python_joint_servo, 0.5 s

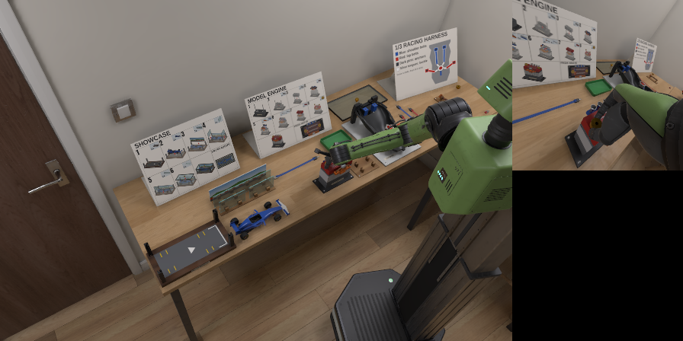R joints -17 36 108 -105 132, 289 -453 148, 17 -10 -98, -53 -85 0, 9, tips 16 31 124, 15 65 125, 7 44 64, -10 42 56. Torso joints 901. Base. Camera 747 606 1447, -9 -63 -77, -99 14 0
arm.servo_j([-0.299, 0.635, 1.884, -1.827, 2.308])
arm.gripper.move(0.009)
arm.move_thumb(0.016, 0.031, 0.124)
arm.move_index(0.015, 0.065, 0.125)
arm.move_middle(0.007, 0.044, 0.064)
arm.move_ring(-0.010, 0.042, 0.056)
torso.move(0.901)
base.move(0.000, 0.000, 0.000)

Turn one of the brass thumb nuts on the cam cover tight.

arm.servo_j([-0.683, 0.927, 1.988, -1.142, 1.992])
arm.gripper.move(0.015)
arm.move_thumb(0.015, 0.025, 0.124)
arm.move_index(0.016, 0.068, 0.125)
arm.move_middle(0.007, 0.044, 0.065)
arm.move_ring(-0.010, 0.042, 0.058)
